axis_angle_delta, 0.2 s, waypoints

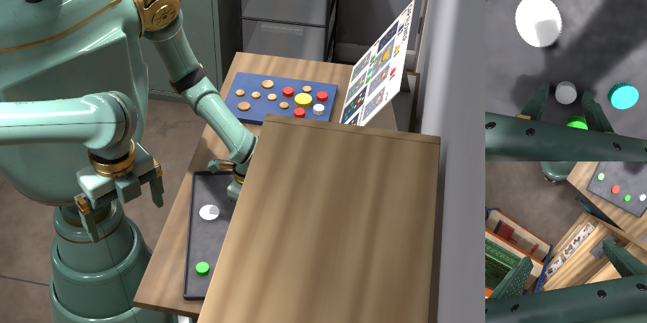R 482 -93 478, 0 0 -100, 0 100 0, 110. L 268 309 22, 0 -1 -100, -35 94 -1, 52. Base. Camera 1225 -389 1348, -58 42 -70, 61 79 -3

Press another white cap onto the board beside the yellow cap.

right position: 0.0 0.0 0.0
left position: 0.0 0.0 0.0; gripper: 1.4
base: 0.0 0.0 0.0
